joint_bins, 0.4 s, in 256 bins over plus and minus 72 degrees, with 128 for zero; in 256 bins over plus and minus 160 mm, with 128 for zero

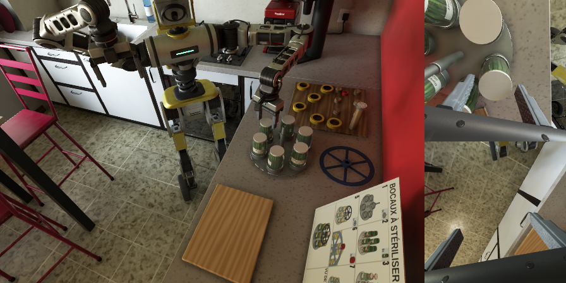R joints 157 49 -119 103 -45 106 -131, 330 -240 1298, 0 0 -100, 0 100 0, 110. L joints 92 59 -95 113 90 -87 -10, 405 245 1005, 0 0 -100, -90 -43 0, 67. Torso joints 473. Base. Camera 1106 -112 1725, -68 12 -73, 27 96 -10

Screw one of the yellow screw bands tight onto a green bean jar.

128 128 128 128 128 128 128 255 130 130 129 129 130 125 128 171 128 128 128 128
